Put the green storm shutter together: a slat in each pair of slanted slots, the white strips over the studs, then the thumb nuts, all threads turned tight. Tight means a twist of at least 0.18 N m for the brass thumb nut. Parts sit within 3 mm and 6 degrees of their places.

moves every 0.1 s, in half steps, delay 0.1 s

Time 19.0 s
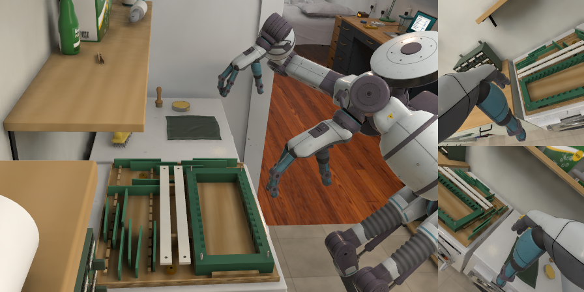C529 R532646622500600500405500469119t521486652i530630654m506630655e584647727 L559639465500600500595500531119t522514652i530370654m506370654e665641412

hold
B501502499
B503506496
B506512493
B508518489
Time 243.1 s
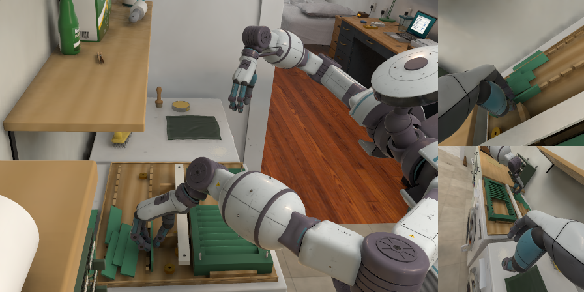C529 R533658621500600500452500412056t521519653i534596654m509596655e626648707 L471693470492600499599508512000t521452653i529432655m505432654e588640395

L505426509500504498500e502462504
L512424520498510496500
L522450533495520493500
L529480546491530491500
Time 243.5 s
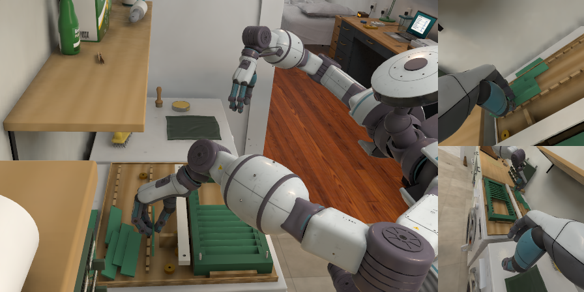C529 R533658621500600500452500412056t521519653i534596654m509596655e626648707 L472680472493600498599507508000t521452653i529432654m505432654e588633395

L532496552489534489500
L534496554489534489500
L536496555492534487500e488484517
L538496555492534487500
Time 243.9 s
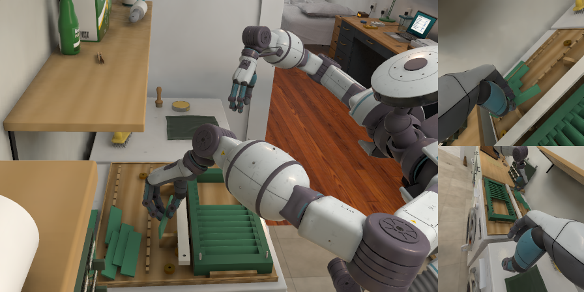C529 R533658621500600500452500412056t521519653i534596654m509596655e626648707 L480677482499600492599500484000t521452653i529432654m505432654e585631398

L536498555491534489500
L536498555491534489500
L535498557492534487500
L535498557492534487500e476486529
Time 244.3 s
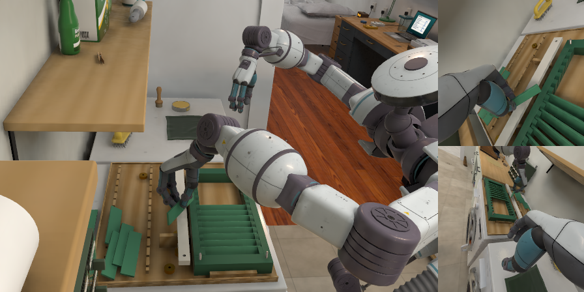C529 R533658621500600500452500412056t521519653i534596654m509596655e626648707 L488676494504599484591489459000t521452653i529432654m505432654e582629402

Re500500500 L537498557492534487500
L538496555492534487500
L538500555492534487500
L536496555491534489500t502476490e473484539
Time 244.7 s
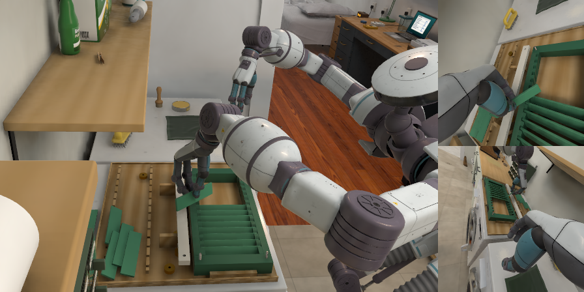C529 R533658621500600500452500412056t521519653i534596654m509596655e626648707 L497676506508597475576478439000t521452653i529432654m505432654e576627409

L538498555489534489500
L537496557489532489500
L537500557492532487500
L536500555492534487500
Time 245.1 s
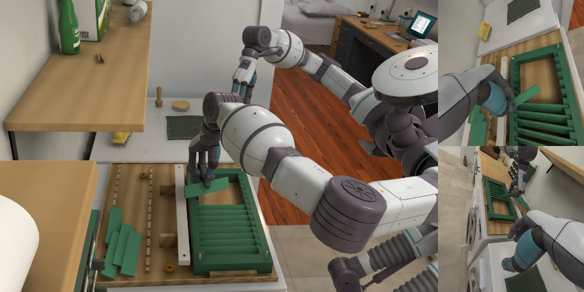C529 R533658621500600500452500412056t521519653i534596654m509596655e626648707 L505675517508594465556467424000t521452653i529432654m505432654e570624418

L534504549492534487500
L531510542491534489500
L524522531491532489500e477504540
L518532516491530489500
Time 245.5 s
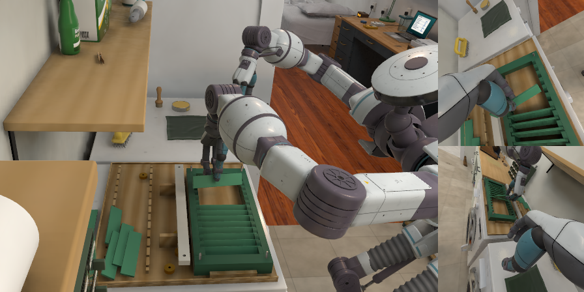C529 R533658621500600500452500412056t521519653i534596654m509596655e626648707 L512676528506590457531458415000t521452653i529432654m505432654e564625427

L509534505493526491500
L502530498495518493500
L500518496497508496500
hold
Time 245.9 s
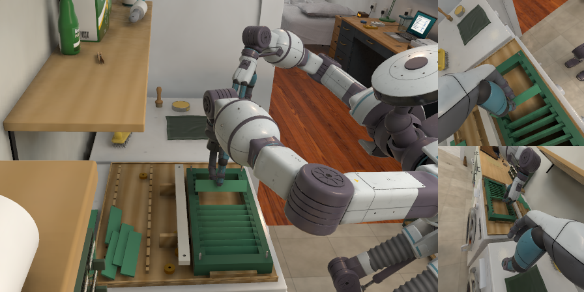C529 R533658621500600500452500412056t521519653i534596654m509596655e626648707 L514683530503587451511451413000t521452653i529432654m505432654e561628432

hold
hold
hold
L502504498496506502500
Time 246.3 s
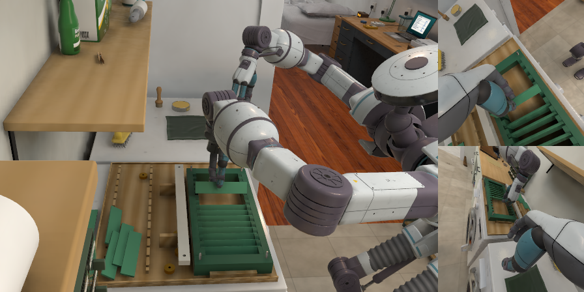C529 R533658621500600500452500412056t521519653i534596654m509596655e626648707 L515683529503587451510451414000t521452653i529432654m505432654e561628432

L503508494494510501500
L503510494
L503510494498502500500
L505508495
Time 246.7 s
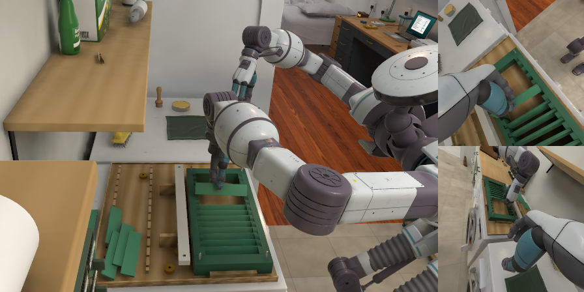C529 R533658621500600500452500412056t521519653i534596654m509596655e626648707 L515685528501586448507448415000t521452653i529432654m505432654e560628433

L505506495
L503510494500498498500
L499514492500496496500
L500520486501496494500e503504492
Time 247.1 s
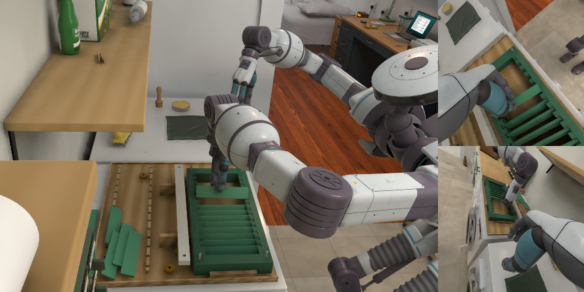C529 R533658621500600500452500412056t521519653i534596654m509596655e626648707 L516687527501585448507448415000t521452653i529432654m505432655e561629431

L498524482e506506487
L500526480500498498500
L502524482t502477491
L501516490
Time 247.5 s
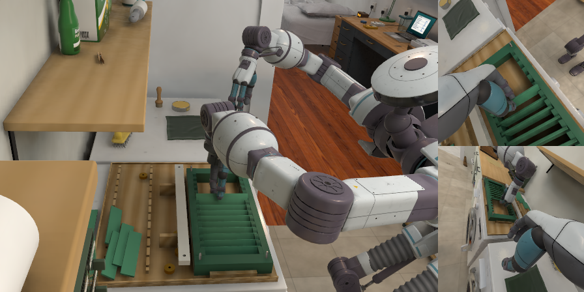C529 R533658621500600500452500412056t521519653i534596654m509596655e626648707 L516691524505585448507448415000t521452653i529432654m505432655e562631429

hold
hold
Lt501482494i500512496m501506497
Lt500494498i500504499m500502499
Lt500501500i500499500m500499500
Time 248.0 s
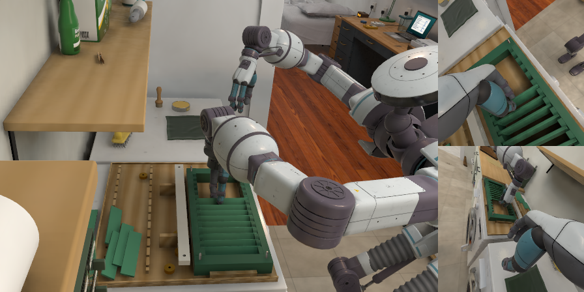C529 R533658621500600500452500412056t521519653i534596654m509596655e626648707 L516693522505585448507448415000t521452653i529432654m505432655e562633428

hold
Li500499500m500499500
Lt500500499i500499500m500499500
Lt500502500i500497500m500497500
Lt500506500i500494500m500493500
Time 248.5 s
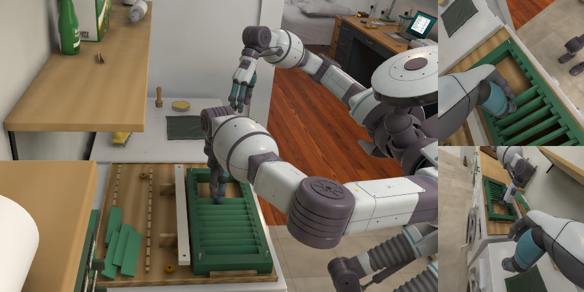C529 R533658621500600500452500412056t521519653i534596654m509596655e626648707 L516693522505585448507448415004t521455653i529430655m505430655e562632428

Lt501507500i501495500
Lt501504500m501496500
hold
hold
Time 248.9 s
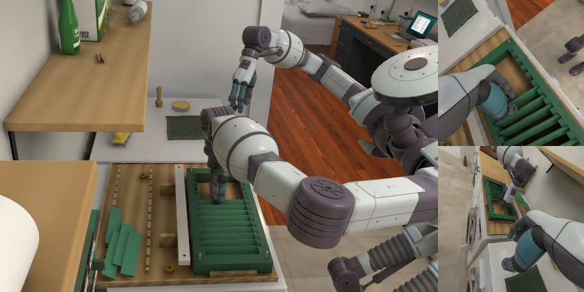C529 R533658621500600500452500412056t521519653i534596654m509596655e626648707 L516693522505585448507448415016t521461653i529425655m505424655e562632428

hold
hold
L499482512
L497460522t500499501
L496440518504494502500t500499500
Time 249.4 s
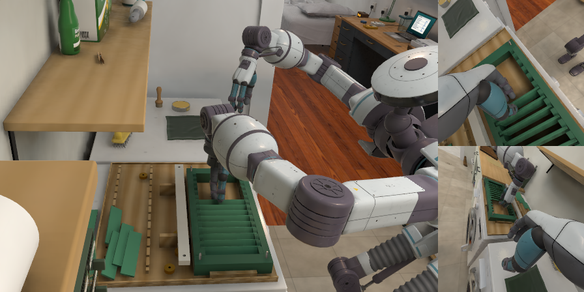C529 R533658621500600500452500412056t521519653i534596654m509596655e626648707 L516691524505586448507448415016t521461653i530424655m506424655e562632429

L492434497510486503500e514472484
L479450455513480506500e530488451
L468476418515478506500e543508425
L462496401515478506500e550516417
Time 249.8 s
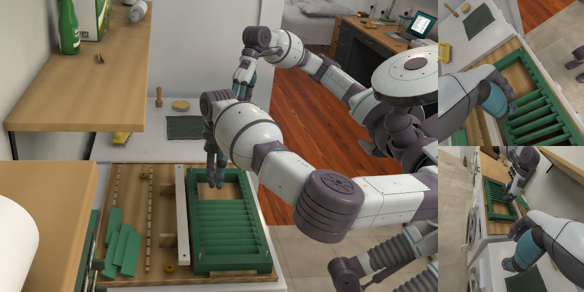C529 R533658621500600500452500412056t521519653i534596654m509596655e626648707 L513679520507589455518455413015t521460653i530424655m506424655e564627426

L460500400515480506500e552520422
L459498402515480506500e549522431
L459500402513478506500e548524437
L459502402513478508500e549520442
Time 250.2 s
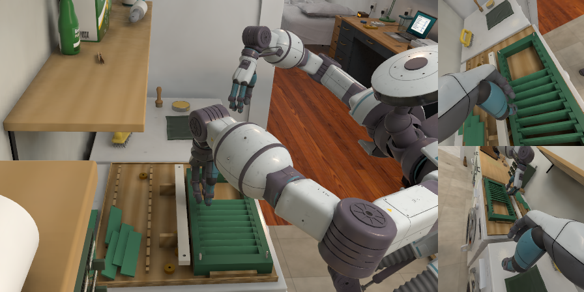C529 R533658621500600500452500412056t521519653i534596654m509596655e626648707 L504679499510594468534467412015t521460653i530424655m506424655e575632409

L459502402513480508500
L462500401515480508500
L461502403515480506500
L461500403513480506500e543514461
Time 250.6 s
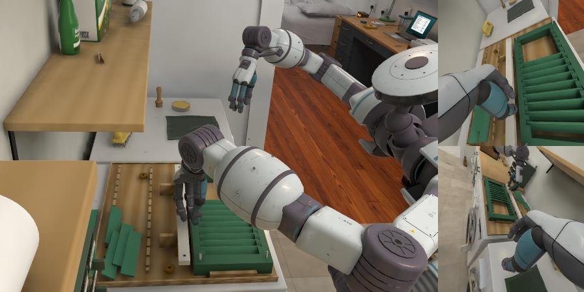C529 R533658621500600500452500412056t521519653i534596654m509596655e627647707 L495679478509598481549479416015t521460653i530424655m506424655e586637397

L461500403513478508500
L461498403513478508500
L461500403513480508500
L461502403513480506500e531512478
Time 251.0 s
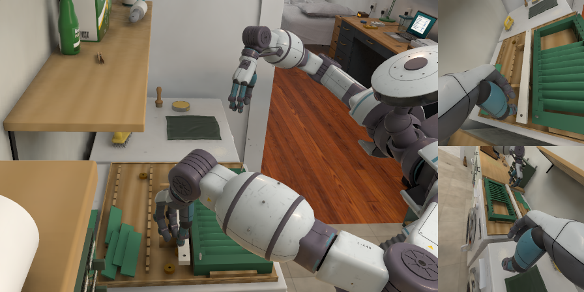C529 R533658621500600500452500412056t521519653i534596654m509596655e626648707 L486679457507600492563490423015t521460653i530424655m506424655e594641389

L461504403513480506500e526510481
L461500403513478508500e524514483
L465502409513480508500e520516486
L473508426511484505500
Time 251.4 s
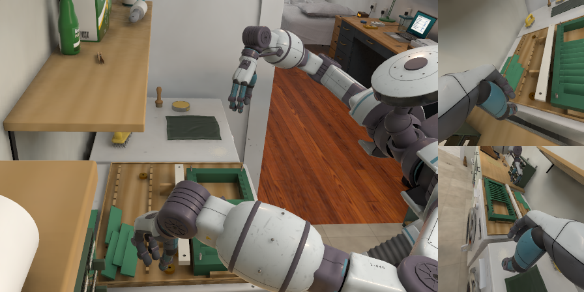C529 R533658621500600500452500412056t521519653i534596654m509596655e626648707 L478679436502600504575501433015t521460653i530424655m506424655e600644385

L480514449507488505500
L491510477
L497502496
L500498502
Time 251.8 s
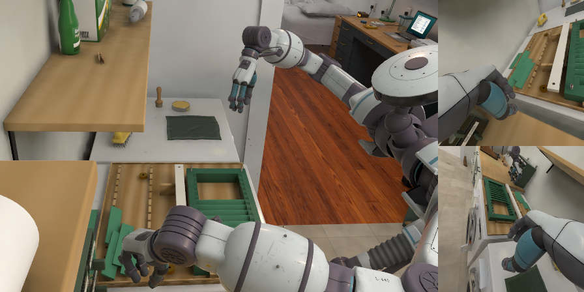C529 R533658621500600500452500412056t521519653i534596654m509596655e626648707 L474681427499600509579506439015t521460653i530424655m506424655e602647383

hold
hold
hold
Lt505499500i500494501m500499500
Lt534484496i502466502m499485505
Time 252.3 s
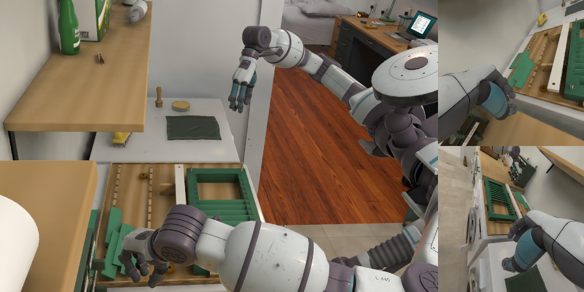C529 R533658621500600500452500412056t521519653i534596654m509596655e626648707 L474681427499600509579506439015t521460653i530424655m506424655e602647383

Lt557463482i505434491m499446505
Lt557443462i506418474m500411488
Lt528434448i506434466m501412472
Lt498444453i504461472
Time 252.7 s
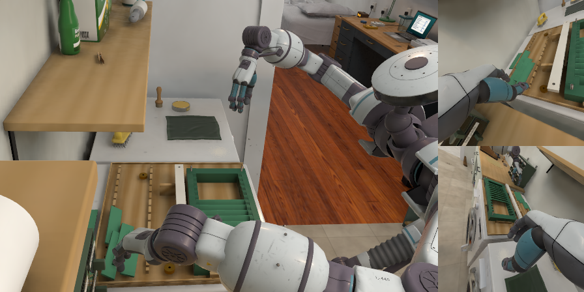C529 R533658621500600500452500412056t521519653i534596654m509596655e626648707 L474681427499600509579506439045t584418629i535349642m505354656e602647383

Lt491468471i502484485
Lt494489490i501497496m500496497
Lt498505508i501509509m500525516
Lt490515518i502523520m501595517
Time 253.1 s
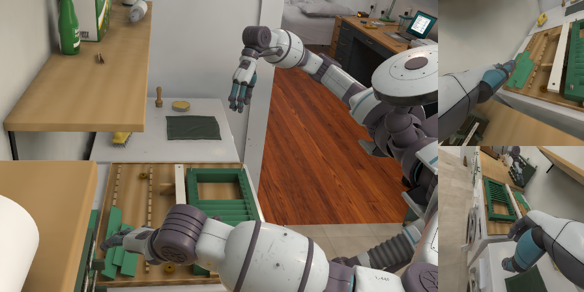C529 R533658621500600500452500412056t521519653i534596654m509596655e626648707 L474681427499600509579506439033t580375592i538325622m506318634e602647383

Lt478522522i503530523m501628471
Lt470521516i502524516m501600429
Lt476516511
Lt486504499i500511505
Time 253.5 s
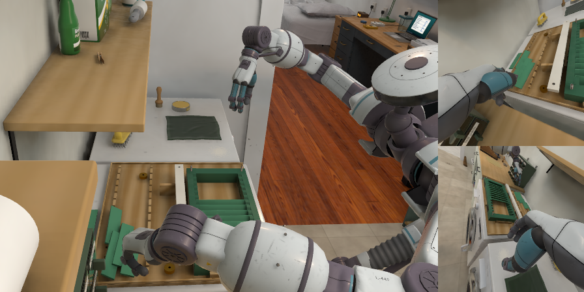C529 R533658621500600500452500412056t521519653i534596654m509596655e626648707 L474681427499600509579506439000t553398616i540355646m507450599e602647383

Lt494503501m500499491
Lt499502499
L500512500
L498532498
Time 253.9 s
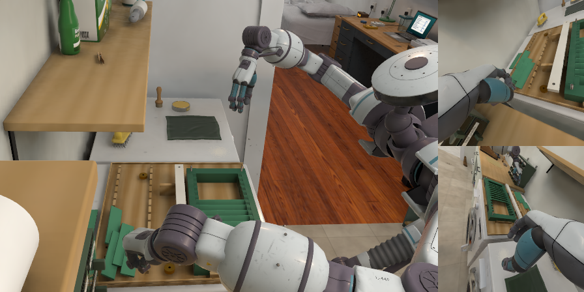C529 R533658621500600500452500412056t521519653i534596654m509596655e626648707 L474681427499600509579506439000t544402617i540364650m507450580e602647383

L498548498t500501500
L498554498e500518498
L498552498e500514498
L498548500500502500500e500516500
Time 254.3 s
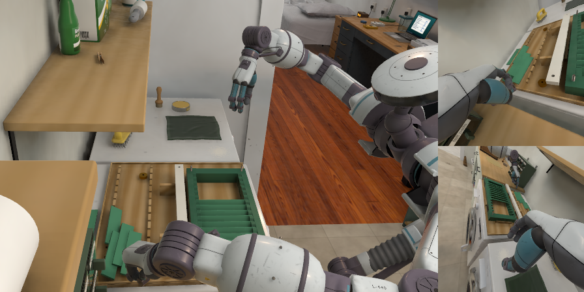C529 R533658621500600500452500412056t521519653i534596654m509596655e626648707 L474691427500600509579506439000t545404617i540364650m507450580e602651383

L498538500
L500532500
L500518500
L500508500
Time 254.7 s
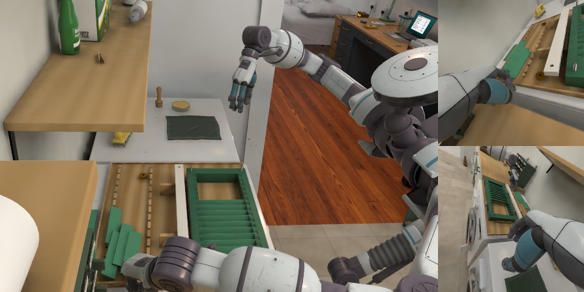C529 R533658621500600500452500412056t521519653i534596654m509596655e626648707 L473699427500600509578506438000t545404617i540364650m507450580e602654383

hold
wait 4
Li499500500
hold
L500502504
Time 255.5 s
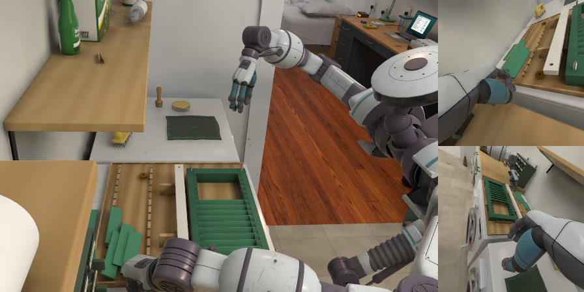C529 R533658621500600500452500412056t521519653i534596654m509596655e626648707 L473700427499600509578506438000t545404617i540364650m507450580e602654383

L499502510
L501502512502500500500
L501502512
L501502510
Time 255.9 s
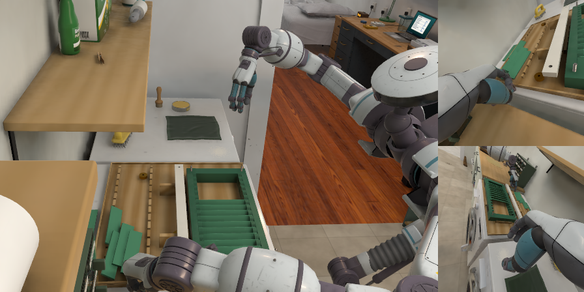C529 R533658621500600500452500412056t521519653i534596654m509596655e626648707 L473700429499600510578507438000t545404617i539364650m507450580e602655383

L499502512i501500500
L499502512
L499500512
L501500510
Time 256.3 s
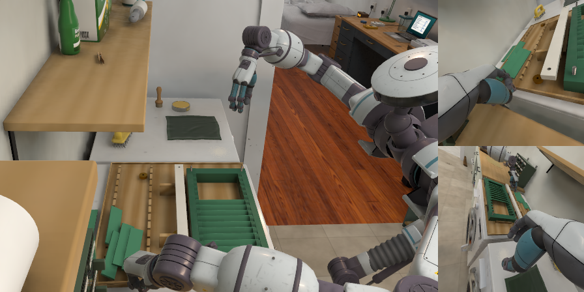C529 R533658621500600500452500412056t521519653i534596654m509596655e626648707 L473701431499600510578507438000t545404617i540364650m507450580e602655384

L501500510
L501500512
L501500512
L499500512
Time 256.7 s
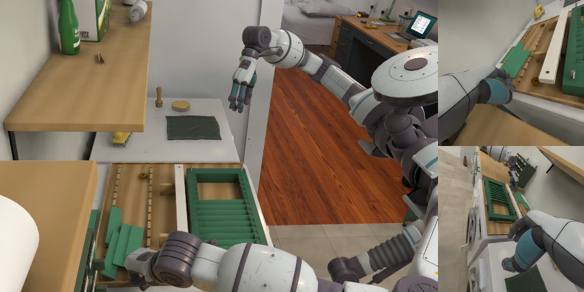C529 R533658621500600500452500412056t521519653i534596654m509596655e626648707 L473701434499600510578507438000t545404617i540364650m507450580e601655384

L499500512
L501500512e500492500
L501500512
L501498510
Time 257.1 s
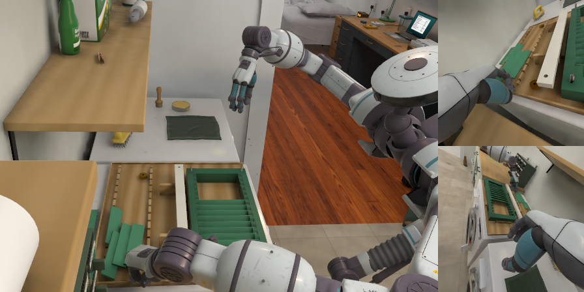C529 R533658621500600500452500412056t521519653i534596654m509596655e626648707 L473700436499600510578507438000t545404617i540364650m507450580e601655384

L501500510
L501500512
L501500512
L499500512
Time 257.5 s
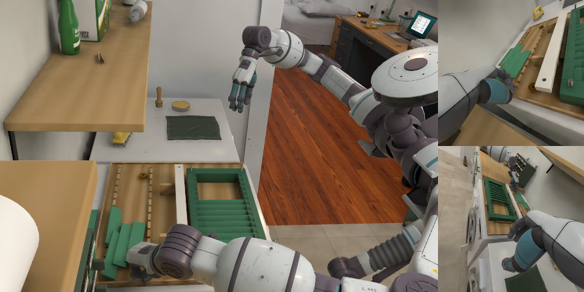C529 R533658621500600500452500412056t521519653i534596654m509596655e626648707 L473700439499600510578507438000t545404617i540364650m507450580e601654384

L499500512
L501500512
L501500510
L501500510
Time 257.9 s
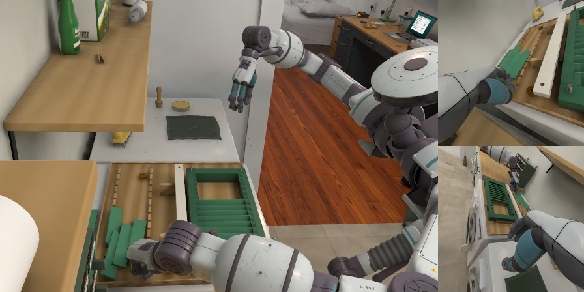C529 R533658621500600500452500412056t521519653i534596654m509596655e626648707 L473700441499600510578507438000t545404617i540364650m507450580e600654385

L501500510
L499500510
L499500512
L501500512
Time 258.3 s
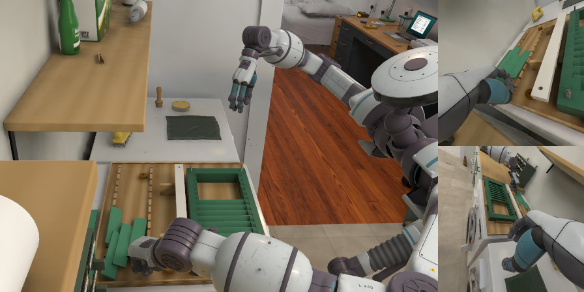C529 R533658621500600500452500412056t521519653i534596654m509596655e626648707 L473700444499600510578507438000t545404617i540364650m507450580e599654385

hold
hold
hold
L500500502
L501500508
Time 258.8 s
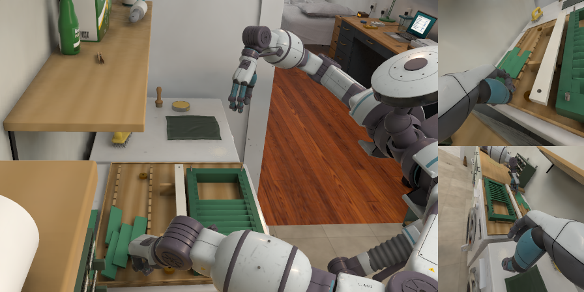C529 R533658621500600500452500412056t521519653i534596654m509596655e626648707 L473700445499600510578507438000t545404617i540364650m507450580e599654385

L501500512
L503500512
L503502510
L501502510
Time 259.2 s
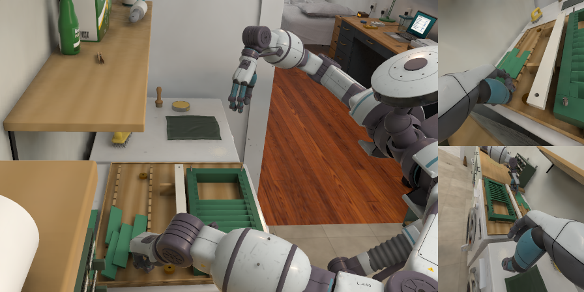C529 R533658621500600500452500412056t521519653i534596654m509596655e626648707 L474700447499600510578507438000t545404617i540364650m507450580e599654385

L501500510
L503500512
L503500512e500490500
L503500512498500502500e500490500
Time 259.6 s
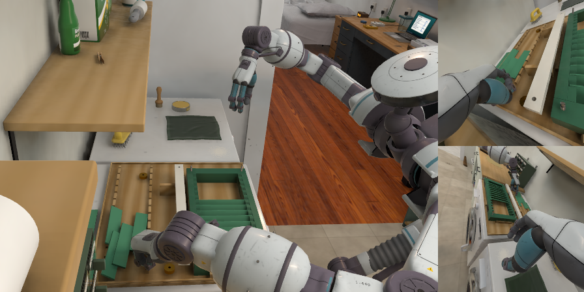C529 R533658621500600500452500412056t521519653i534596654m509596655e626648707 L474701450499600510578507438000t545404617i540364650m507450580e598654386

L503500512
L500500500500500500500
hold
Li502498499
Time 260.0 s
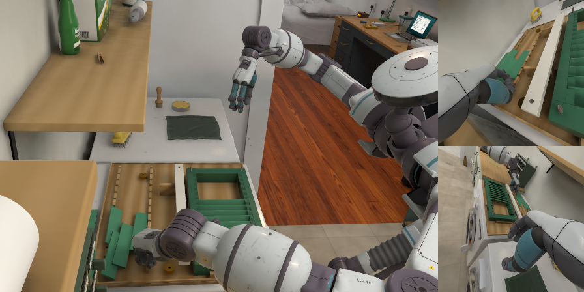C529 R533658621500600500452500412056t521519653i534596654m509596655e626648707 L474701450499600509579507439000t545404617i540365650m507450580e599653386

hold
Li501498499
hold
Li501497499
L500492498
L500482496
L500466496
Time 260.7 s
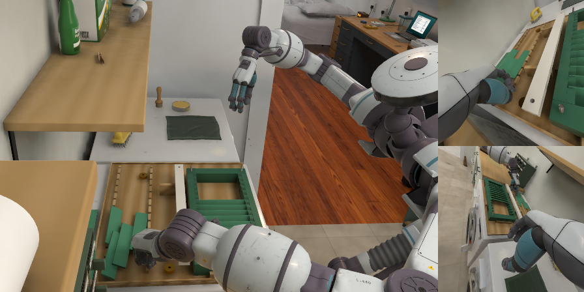C529 R533658621500600500452500412056t521519653i534596654m509596655e626648707 L474700450499600509579507439000t545404617i540364649m507450580e599653386

L500454498i501499500
L496452518498496500500i500501500
L490458545496490500500e478468515
L487460573494486497500e471460523
